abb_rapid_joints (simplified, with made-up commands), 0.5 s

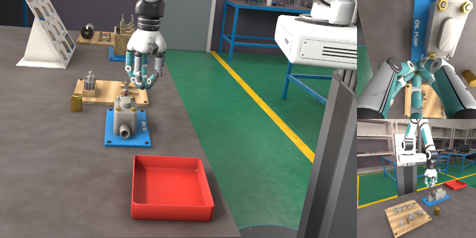R joints -11 34 116 0 30 46, 521 87 118, 1 0 -100, 81 -58 0, 9, tips 0 -11 146, 11 -4 146, 8 11 146, -8 10 146, -11 -3 146. Torso joints 715. Camera 346 1198 441, 6 -94 -35, -99 -10 9
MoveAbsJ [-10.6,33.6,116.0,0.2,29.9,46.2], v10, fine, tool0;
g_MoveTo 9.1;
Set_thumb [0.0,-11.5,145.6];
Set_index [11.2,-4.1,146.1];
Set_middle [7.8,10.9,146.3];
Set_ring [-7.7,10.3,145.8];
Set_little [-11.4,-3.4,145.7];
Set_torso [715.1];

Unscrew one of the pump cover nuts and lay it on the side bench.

MoveAbsJ [-8.7,38.0,124.0,0.3,17.9,97.3], v200, fine, tool0;
g_MoveTo 0.0;
Set_thumb [0.0,-2.2,140.2];
Set_index [-2.8,1.9,137.1];
Set_middle [-1.2,-3.1,136.3];
Set_ring [1.4,-0.4,137.5];
Set_little [1.2,1.4,137.8];
